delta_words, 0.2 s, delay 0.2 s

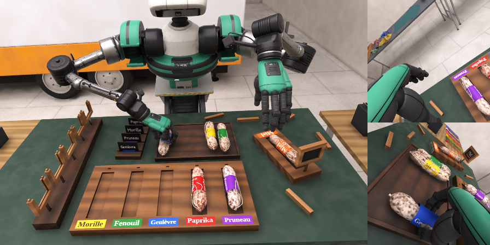R -105 629 785, 8 100 -1, 99 -8 -12, 33, tips 15 22 124, 23 71 125, 6 71 125, -10 41 59, -21 39 53. L 189 375 563, 0 100 0, 0 0 100, 96, tips 15 12 123, 21 -106 124, 4 -106 125, -13 -107 122, -28 -104 102. Base. Camera 1485, -3 57 82, 100 5 0

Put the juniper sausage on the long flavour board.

R right 2 up 46 near 25 ccw 1 close 15t501517496i499491498m501492497r500501498l500501499 B500500500
